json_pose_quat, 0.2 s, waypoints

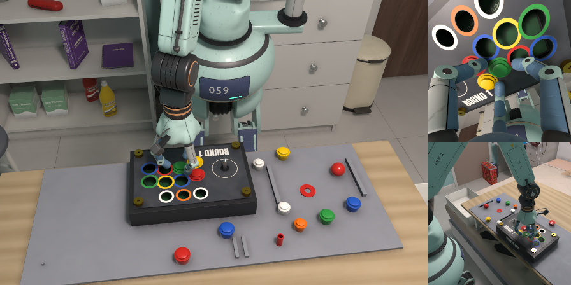R 385 -127 860, 3 -1 -100, -85 -53 -2, 43, tips 0 -30 147, 25 15 147, -25 14 146. Base. Camera 1059 -87 1583, -71 4 -70, 5 100 1
{"arm": {"position": [0.385, -0.127, 0.860], "rotation": [0.003, -0.875, 0.483, -0.018], "gripper": 0.043, "thumb": [0.000, -0.030, 0.147], "index": [0.025, 0.015, 0.147], "middle": [-0.025, 0.014, 0.146]}, "base": [0.000, 0.000, 0.000]}

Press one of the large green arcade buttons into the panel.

{"arm": {"position": [0.373, -0.134, 0.869], "rotation": [0.002, -0.875, 0.483, -0.016], "gripper": 0.045, "thumb": [0.000, -0.031, 0.147], "index": [0.027, 0.015, 0.147], "middle": [-0.026, 0.015, 0.146]}}
